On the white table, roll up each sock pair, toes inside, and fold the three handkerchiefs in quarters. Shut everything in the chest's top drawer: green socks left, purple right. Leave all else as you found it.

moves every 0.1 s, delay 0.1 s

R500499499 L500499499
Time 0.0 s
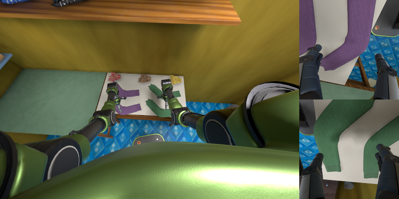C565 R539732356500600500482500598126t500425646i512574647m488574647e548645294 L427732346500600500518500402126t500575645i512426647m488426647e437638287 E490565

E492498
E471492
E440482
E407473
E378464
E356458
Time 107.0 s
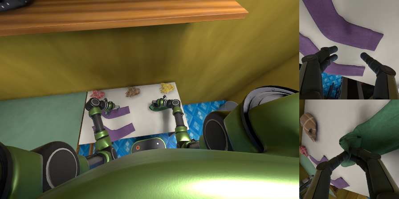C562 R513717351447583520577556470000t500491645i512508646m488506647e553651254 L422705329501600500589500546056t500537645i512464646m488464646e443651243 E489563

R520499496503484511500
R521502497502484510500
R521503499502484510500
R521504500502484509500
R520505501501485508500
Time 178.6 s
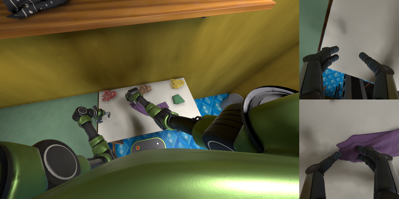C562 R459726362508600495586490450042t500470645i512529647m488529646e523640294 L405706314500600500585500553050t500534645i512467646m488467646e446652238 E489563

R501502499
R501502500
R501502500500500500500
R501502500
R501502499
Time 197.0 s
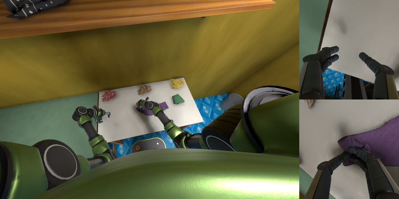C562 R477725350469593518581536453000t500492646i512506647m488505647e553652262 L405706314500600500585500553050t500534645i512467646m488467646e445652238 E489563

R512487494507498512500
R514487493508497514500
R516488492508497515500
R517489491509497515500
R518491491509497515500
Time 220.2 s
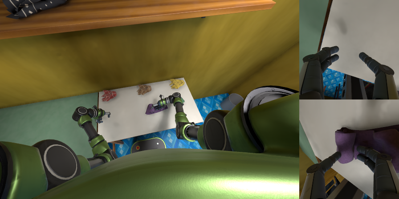C562 R514722345445582487580557519042t500469645i512529647m488528647e554650276 L405706314500600500585500553050t500534645i512467646m488467646e445652238 E489563

R512497503506500476500i500499500m500499500
R512497502506500476500t500501500
R511497502506500476500
R510497501505500476500
R508497502505500476500
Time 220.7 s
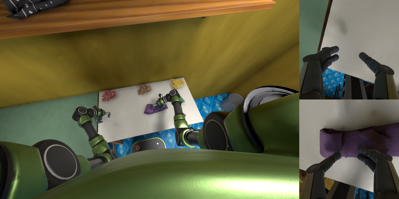C562 R519721347475597494594526522040t500471645i512528647m488528647e553651269 L405706314500600500585500553050t500534645i512467646m488467646e445652238 E489563

R506497501505500478500
R504498501505500481500
R502498500504500485500
R501499500502500490500
hold
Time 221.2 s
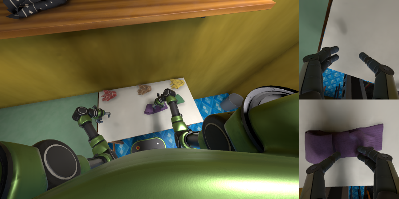C562 R522721347502600500597498523040t500471645i512528647m488528647e552651267 L405706314500600500585500553050t500534645i512467646m488467646e445652238 E489563

R501500499
hold
hold
R499502498500501504500t500505500i500495500m500495500
R498504496499503508500
R497507495499504511500t500501500i500499500m500499500
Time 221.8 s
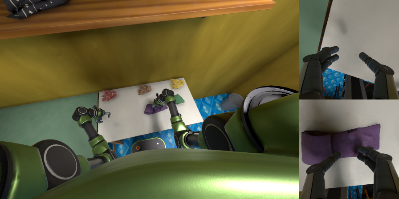C562 R522721347504600500597496522036t500473645i512526647m488526647e552651267 L405706314500600500585500553050t500534645i512467646m488467646e445652238 E489563

R497508494498504512500t500505499i500496499m500496499
R497508494498503512500t500501500i500499500m500499500
R497507495498503512500t500504499i500496499m500497499
R498505496499502509500t500499500i500500501m500500501
hold
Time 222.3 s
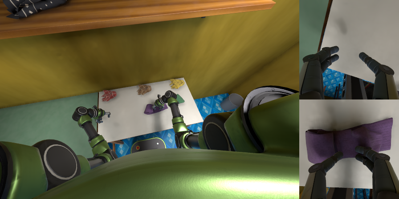C562 R520724345487599498598513517028t500477645i512522646m488522646e553651266 L405706314500600500585500553050t500534645i512467646m488467646e445652238 E489563

Rt500499501
hold
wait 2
R500500499
R500501499
R500502499
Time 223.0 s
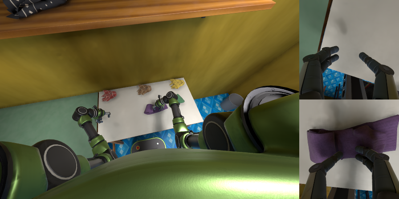C562 R520725345484599498597516517030t500476646i512523647m488523647e553651266 L405706314500600500585500553050t500534645i512467646m488467646e445652238 E489563

R500502499
R500502499
R500502499
R500503499
R500503499
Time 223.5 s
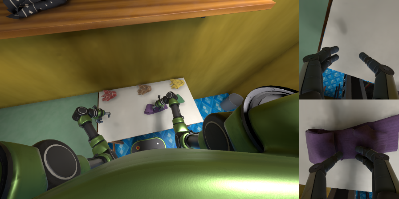C562 R519726345484599498597516517030t500476646i512523647m488523647e553651266 L405706314500600500585500553050t500534645i512467646m488467646e445652238 E489563

R500503499
R501503499
hold
R501502500
R500503500
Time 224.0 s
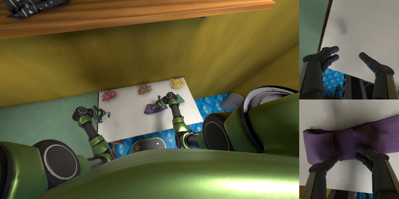C562 R519727345484599498597516517029t500476646i512523647m488523647e553651266 L405706314500600500585500553050t500534645i512467646m488467646e445652238 E489563

R500503499i500500499m500501499
R500500499
R500499499
Ri500501500
hold
Rm500501501
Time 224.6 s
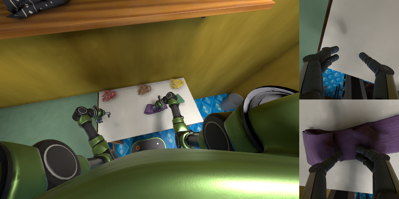C562 R519727345485599498597516517030t500476646i512523646m488523647e553651266 L405706314500600500585500553050t500534645i512467646m488467646e445652239 E489563

hold
Rt500499500i500502501m500502501
R500500500500501500500t500490500i500511501m500511501
R499500500500503500500t500482500i500522500m500522500
R497500500500504499500t500483500i500525499m500526499
R497501499t500487499i500523498m500524498
R497501499500501498500t500495500i500518499m500518498
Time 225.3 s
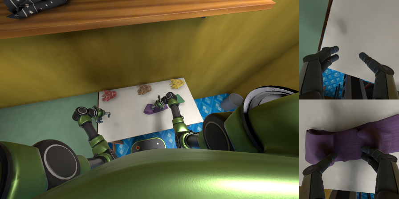C562 R519727345485599498598515514068t500458646i512543646m488543646e553651266 L405706314500600500585500553050t500534645i512467646m488467646e445652239 E489563

R497501498500500498500i500512499
R496501498500500498500m500507500
R496501499500500498500i500504500m500502500
R496501499i500501501m500498501
R496501499500500499500i500498502m500495501
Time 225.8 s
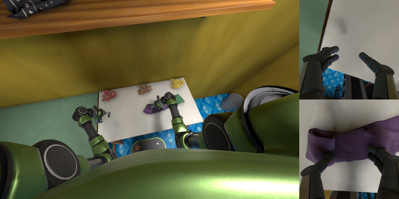C562 R517727345488599498598512514079t500457646i512552645m488553645e553651266 L405706314500600500585500553050t500534645i512467646m488467646e445652239 E489563

R496501498500500499500i500496502m500493502
R495501498500500499500i500493501m500492501
R495501498500500499500i500491501m500492501
R495501498i500490500m500492500
Ri500490500m500493500
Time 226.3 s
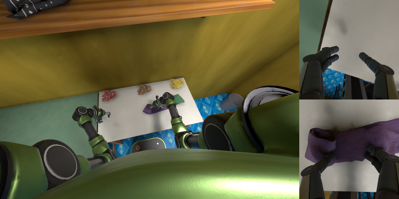C562 R515727345491600499599509514072t500457646i512547647m488544647e553651265 L405706314500600500585500553050t500534645i512467646m488467646e445652239 E489563

Ri500491500
Rt500500499m500497500
Rm500498500
hold
Rm500499500
hold
Rm500500501
R500499500500500500500t500505500i500493500m500494500
R501496500500501499500t500505501i500495500m500495500
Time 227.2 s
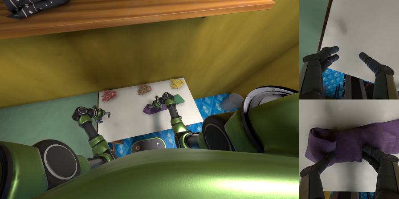C562 R515727344491600498599510513064t500458645i512539647m488540647e553651265 L405706314500600500585500553050t500534645i512467646m488467646e445652238 E489563

R502492500500501498500t500505501i500495500m500495500
R502486499501502497500t500505500i500496500m500496500
R501480499501503495500
R496477499501505494500t500510498i500492499m500492499
R491476499501507493500t500503500i500497500m500497500
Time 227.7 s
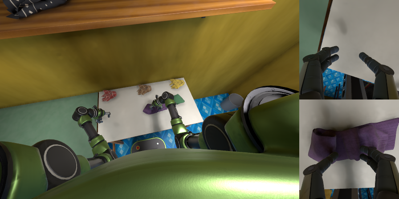C562 R515722345496600499599504510049t500467645i512532646m488532647e553652263 L405706314500600500585500553050t500534645i512467646m488467646e445652238 E489563

R486478498500509493500t500499501i500501500m500501500
R481481498500510493500
R477487498500511493500
R474492499500512493500m500501500
R473496499499514492500
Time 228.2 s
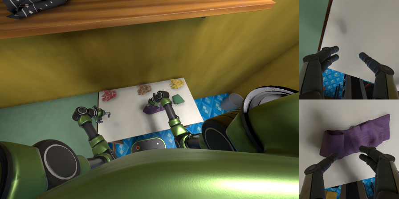C562 R508715344506600499600494496050t500466646i512533646m488533647e552652263 L405706314500600500585500553050t500534645i512467646m488467646e445652238 E489563

R472498499499514492500
R472499500499514493500
R472500501499513494500
R473500501499513494500
R475500501499512494500
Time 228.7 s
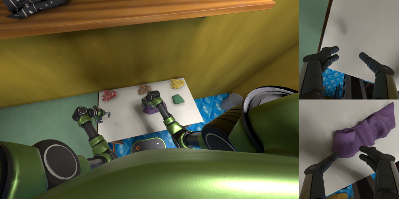C562 R496715344517598495596483476050t500466646i512533646m488533647e549651268 L405706314500600500585500553050t500534645i512467646m488467646e445652238 E489563

R480500500500509495500
R485500500500506497500
hold
R496500500500502500500
hold
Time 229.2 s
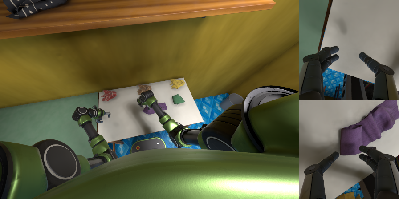C562 R491715345520598494593479470050t500466646i512533646m488533647e546651272 L405706314500600500585500553050t500534645i512467646m488467646e446652238 E489563

hold
hold
R502503502500504500500t500506500i500495500m500495500
R503507505500508500500
R503512506500511500500t500506500m500495500
R502516505500511500500t500502499i500499500m500499500
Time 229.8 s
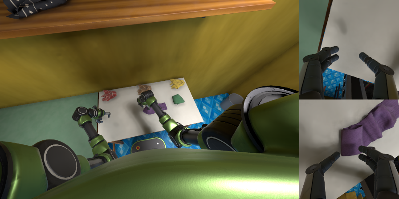C562 R491716346520598492591479465041t500471646i512529646m488529647e545650273 L405706314500600500585500553050t500534645i512467646m488467646e445652238 E489563

R501518503500508500500t500505498i500496499m500496499
R501518501t500501500i500497500m500498500
R500517500t500503500i500498500m500498500
R500516499t500506499i500497499m500496499
Rt500499500i500500501m500500501
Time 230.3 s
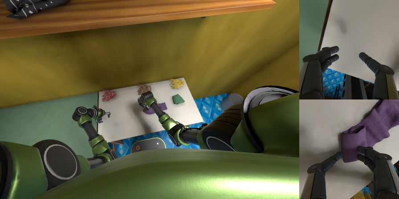C562 R491724347519598490588479457032t500476645i512526646m488525646e544650274 L405706314500600500585500553050t500534645i512467646m488467646e445652238 E489563

R500506499i500500501m500501501
Ri500501501
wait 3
Rm500500499
R501501499
R501502499
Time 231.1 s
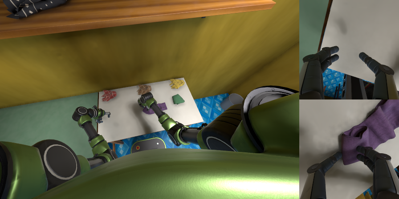C562 R491726347519598491588479457035t500473645i512526647m488526646e544650274 L405706314500600500585500553050t500534645i512467646m488467646e445652238 E489563

R501503500
R500503500m500501500
R500503500i500501500
R501503499
R501503499m500500501
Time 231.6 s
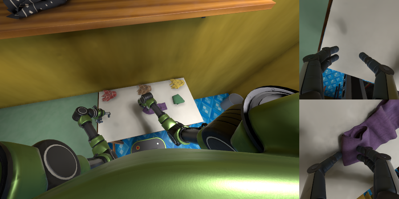C562 R491727347519598491588479457036t500473645i512526647m488526646e544650275 L405706314500600500585500553050t500534645i512467646m488467646e445652238 E489563

R501504499m500500501
R501499499
hold
hold
hold
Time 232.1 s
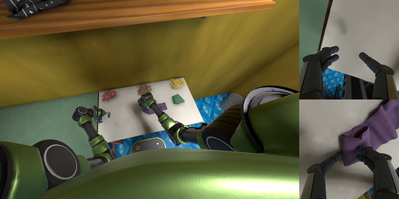C562 R491727347519598491588479457036t500473645i512526646m488526647e544650275 L405706314500600500585500553050t500534645i512467646m488467646e445652238 E489563

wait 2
R502500498t500504500i500495500m500495500
R503500498
R504500498500500499500t500504500m500495500
R504500498499500498500t500504500i500495500m500495500
R504500498498500496500t500504500m500495500
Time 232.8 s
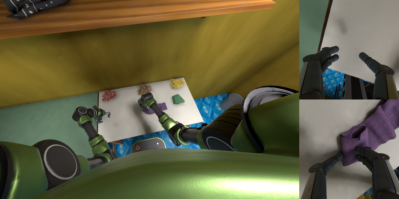C562 R492727347520598490587478457026t500478645i512521646m488521647e544650275 L405706314500600500585500553050t500534645i512467646m488467646e445652239 E489563

R504500498498500495500t500504500i500496500m500495500
R503500498497500493500t500504500i500496500m500495500
R504500497497500494500t500504500i500496500m500495500
R504499497501500502500t500504500i500496500m500495500
R506497497506500511500t500504500i500496500m500495500
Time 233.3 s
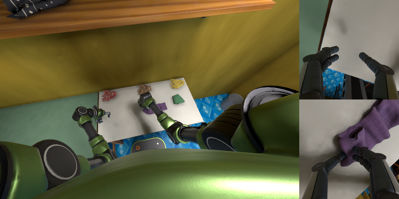C562 R493727346526596487586471458014t500483645i512515646m488514647e543650276 L405707314500600500585500553050t500534645i512467646m488467646e446652238 E489563

R508496496509500519500t500504500i500496500m500495500
R508496495511500522500t500505500i500496500m500494500
R507497496512501523500t500505500i500496500m500494500
R506498497512501524500t500505500i500496501m500494500
R505499498512500524500t500506499i500495500m500493499
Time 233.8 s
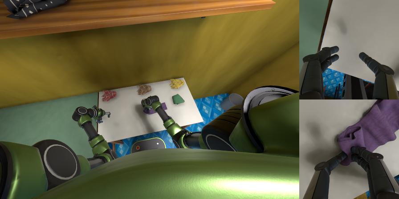C562 R495725345499600500590501456006t500487646i512512647m488509648e552652263 L405706314500600500585500553050t500534645i512467646m488467646e445652239 E489563

R504499498512500523500t500502499i500494500m500493499
R503499499510501518500i500493499m500495499
R503499499507501513500t500505498i500497499m500497498
Rt500515494i500492496m500491495
Rt500523489i500486493m500484492
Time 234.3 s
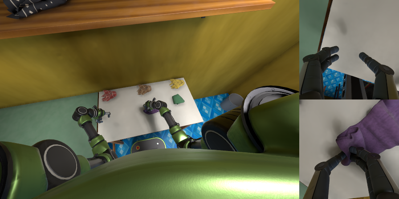C562 R496725345476596512586527457003t500487646i512508647m488507647e556651254 L405706314500600500585500553050t500534645i512467646m488467646e445652239 E489563

R500500500t500528484i500481490m500479489
Rt500527485
hold
hold
R501497499501499502500
R501495499502498504500
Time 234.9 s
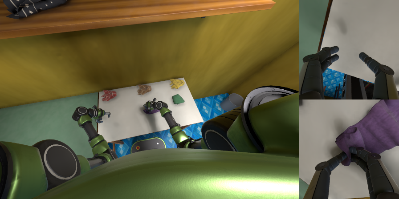C562 R496725345475596512586528457002t500488646i512507646m488507647e556651254 L405706314500600500585500553050t500534645i512467646m488467646e445652239 E489563

R503491498504496507500
R505488498505494510500
R509485498506492513500
R511484498506490515500
R513485499505489514500
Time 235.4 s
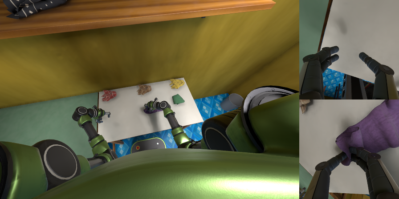C562 R498720344459590515584544468001t500488646i512507646m488507647e556651251 L405706314500600500585500553050t500534645i512467646m488467646e445652239 E489563

R515487500504489513500
R517489501504489512500
R519490501504489511500
R520493501503489511500m500480490
R521496502503489510500
